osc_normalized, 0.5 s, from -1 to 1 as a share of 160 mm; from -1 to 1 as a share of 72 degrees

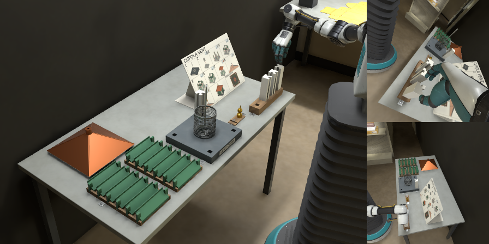R 376 -579 224, 0 0 -100, 34 94 0, 49, tips 15 15 124, 24 79 125, 6 79 125, -10 41 66, -22 39 60. Base. Camera 267 1465 1222, 25 -77 -58, -95 -31 1

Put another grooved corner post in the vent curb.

[0.024, -0.003, -0.123, 0.000, 0.000, 0.003, -0.02, 0.000, 0.000, 0.000, 0.000, 0.000, 0.000, 0.000, 0.000, 0.000, 0.000, 0.000, 0.000, 0.000, 0.000, 0.000, 0.000, 0.000, 0.000]
